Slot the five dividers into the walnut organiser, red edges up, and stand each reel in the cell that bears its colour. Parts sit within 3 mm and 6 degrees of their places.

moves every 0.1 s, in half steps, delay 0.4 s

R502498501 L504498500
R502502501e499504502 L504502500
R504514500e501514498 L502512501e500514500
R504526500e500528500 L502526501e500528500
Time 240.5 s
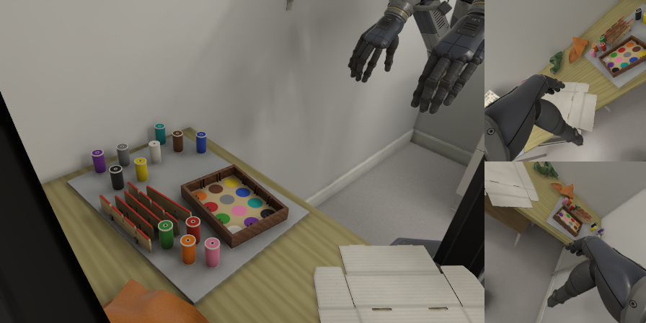C535 R592590497500600500425500434096t515488623i521606624m504606625r487607622l472604602e654600526 L590568415500600500575500566096t515512623i521394624m504394625r487393622l472396602e670546390

R503538499e501538498 L502538501e500538500
R502548501e510542487 L503548499e502546501
R504548502e510542487 L504548500e502546501
R504544500e505542493 L504544500e502544501
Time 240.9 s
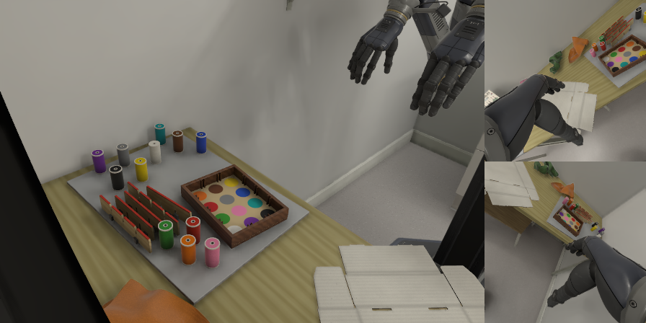C535 R592595497500600500424500434096t515488623i521606624m504606625r487607622l472604602e654603525 L590572415500600500575500566096t515512623i521394624m504394625r487393622l472396602e670549390

R503540499e499542502 L504540502e500542500
R502538501e498540506 L502538501e500540500
R502538501e499540502 L502536501e500538500
R504538502e499540502 L502536501e500538500
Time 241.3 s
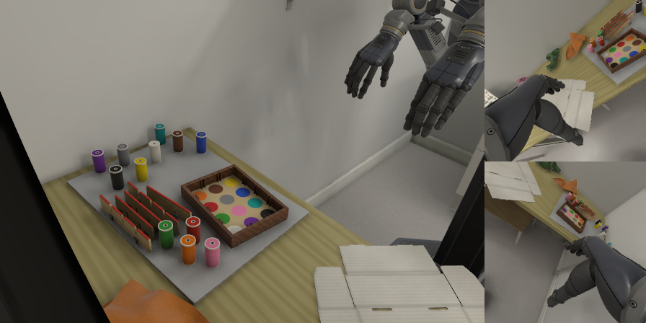C535 R592604497500600500424500434096t515488623i521606624m504606625r487607622l472604602e656613523 L590582415500600500575500566096t515512623i521394624m504394625r487393622l472396602e670559390

R504540500e500540500 L503538499e500540500
R503538499e499540502 L504540500e500542500
R503536499e497540503 L504538500e500540500
R502536501e496540505 L502536501e500538500
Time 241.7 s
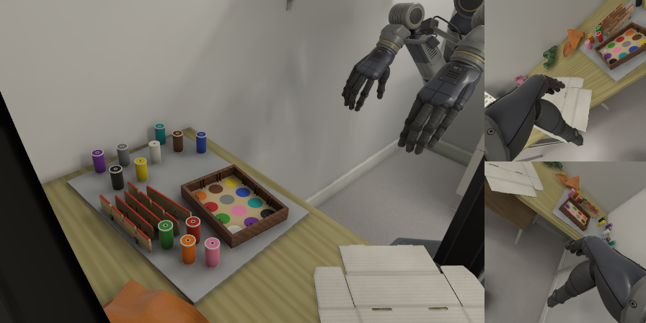C535 R592614497500600500425500434096t515488623i521606624m504606625r487607622l472604602e656621523 L590592415500600500575500566096t515512623i521394624m504394625r487393622l472396602e670568390

R502534501e493540512 L502532501e498536499
R502526501e480538526 L502524501e497532501
R504512502e485522520 L502512501
hold
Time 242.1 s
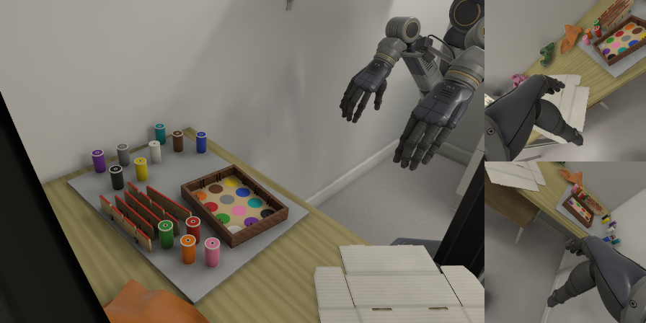C535 R592623497500600500425500434096t515488623i521606624m504606625r487607622l472604602e656630523 L590600415500600500575500566096t515512623i521394624m504394625r487393622l472396602e670576390

L504498500
hold
hold
hold
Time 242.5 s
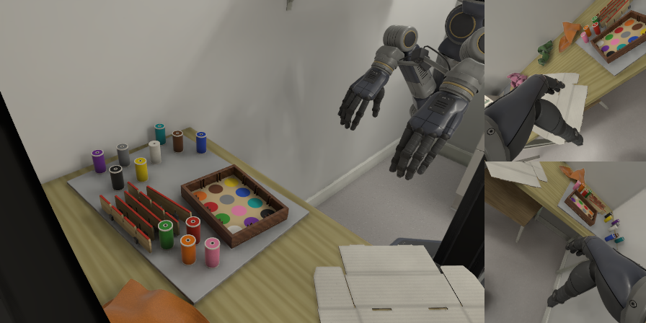C535 R592625497500600500425500434096t515488623i521606624m504606625r487607622l472604602e653635526 L590603415500600500575500566096t515512623i521394624m504394625r487393622l472396602e670581390

B502500497
B508499492
B516498484
B523497476
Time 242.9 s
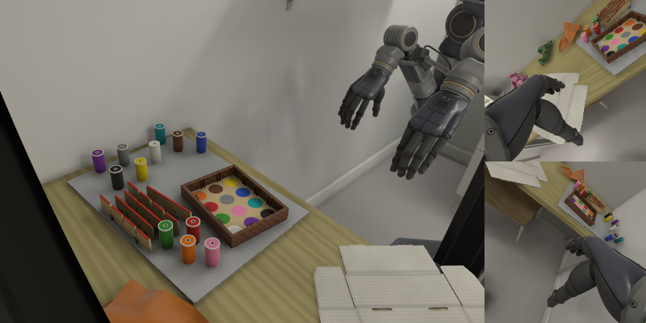C535 R592625497500600500424500434096t515488623i521606624m504606625r487607622l472604602e654635526 L590603415500600500575500566096t515512623i521394624m504394625r487393622l472396602e670581390

B530497468
B537496462
B542494456
B546493451
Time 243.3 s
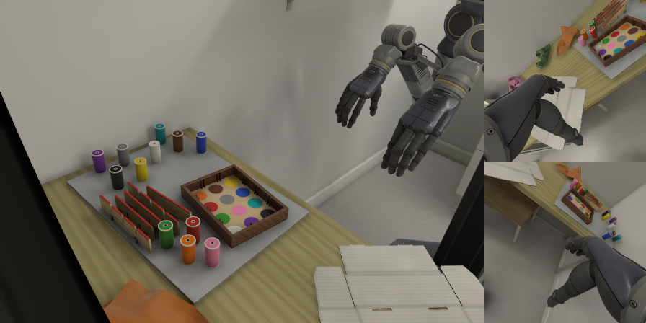C535 R586625499500600500421500439096t515488623i521606624m504606625r487607622l472604602e650635525 L580603418500600500579500561096t515512623i521394624m504394625r487393622l472396602e660581388

B550493447
B554492443
B557491440
B559491438
